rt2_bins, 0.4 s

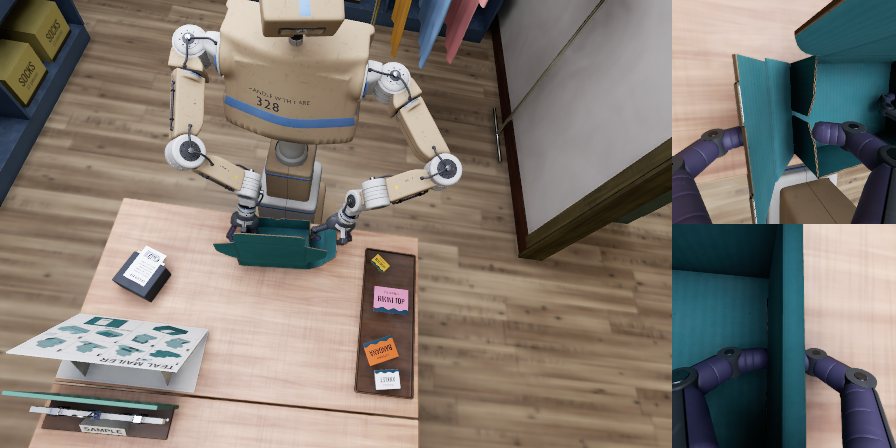R 396 -118 5, 52 -9 -85, 4 -99 13, 5, tips 0 -19 128, 0 3 130. L 378 174 119, 23 -31 -92, 5 -94 33, 46, tips 0 31 130, 0 -32 131. Base. Camera 878 110 1303, -43 7 -90, -11 99 13

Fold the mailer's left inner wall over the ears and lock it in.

0 128 128 128 120 127 129 255 128 128 128 128 128 128 132 70 148 97 113 134 167 128 128 128 128 128 128 128 128 128
